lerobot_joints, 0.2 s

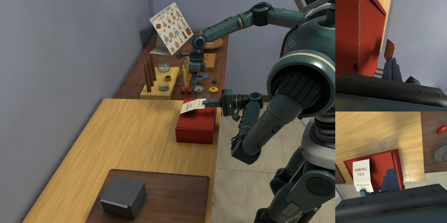R joints 89 24 -105 71 105 -64 22, 557 -88 145, 1 26 -96, 35 -91 -24, 0. L joints 25 3 -78 90 121 99 -2, 451 2 133, 94 34 -9, 9 4 100, 0. Torso joints 458. Base. Camera -62 979 878, 49 -66 -57, -84 -53 -10
{"right_j1.pos": 88.9, "right_j2.pos": 24.3, "right_j3.pos": -105.1, "right_j4.pos": 71.2, "right_j5.pos": 105.4, "right_j6.pos": -63.8, "right_j7.pos": 22.2, "right_grip.pos": 0, "left_j1.pos": 25.5, "left_j2.pos": 2.6, "left_j3.pos": -78.1, "left_j4.pos": 90.3, "left_j5.pos": 120.5, "left_j6.pos": 98.5, "left_j7.pos": -1.8, "left_grip.pos": 0, "t1.pos": 458.4, "forward.pos": 0.0, "left.pos": 0.0, "turn_left.pos": 0.0}

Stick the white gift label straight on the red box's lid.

{"right_j1.pos": 88.9, "right_j2.pos": 24.5, "right_j3.pos": -105.1, "right_j4.pos": 71.2, "right_j5.pos": 105.4, "right_j6.pos": -63.8, "right_j7.pos": 22.0, "right_grip.pos": 0, "left_j1.pos": 25.5, "left_j2.pos": 2.5, "left_j3.pos": -78.1, "left_j4.pos": 90.0, "left_j5.pos": 120.6, "left_j6.pos": 98.4, "left_j7.pos": -1.6, "left_grip.pos": 0, "t1.pos": 458.4, "forward.pos": 0.0, "left.pos": 0.3, "turn_left.pos": 0.0}
